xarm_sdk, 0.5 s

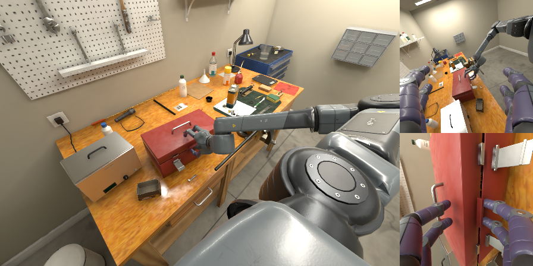R 540 -440 164, 79 -10 -60, -60 8 -80, 66, tips 22 -42 176, 22 44 176, -22 44 176, -22 -42 176. L 556 79 617, -17 -94 -29, -90 27 -34, 151, tips 22 88 176, 22 -88 176, -22 -88 176, -22 88 176. Camera 109 -59 777, 50 -51 -70, -71 -70 0
right.set_servo_cartesian([539.7, -439.9, 164.0, -127.1, 0.4, -97.5])
right.set_gripper_position(371)
right.move_thumb(22.2, -41.6, 175.9)
right.move_index(22.1, 43.6, 176.0)
right.move_middle(-22.1, 44.2, 175.8)
right.move_ring(-22.1, -41.9, 175.9)
left.set_servo_cartesian([555.8, 79.2, 616.9, -130.9, -63.4, -152.7])
left.set_gripper_position(850)
left.move_thumb(22.1, 87.6, 175.9)
left.move_index(22.1, -87.7, 175.8)
left.move_middle(-22.1, -87.7, 175.8)
left.move_ring(-22.1, 87.7, 175.8)

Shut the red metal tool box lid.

right.set_servo_cartesian([537.1, -439.7, 153.3, -126.0, 0.1, -98.1])
right.set_gripper_position(362)
right.move_thumb(22.2, -42.6, 175.9)
right.move_index(22.1, 41.4, 175.6)
right.move_middle(-22.1, 40.8, 175.7)
right.move_ring(-22.1, -42.4, 175.9)
left.set_servo_cartesian([555.2, 79.6, 617.0, -130.7, -63.3, -152.8])
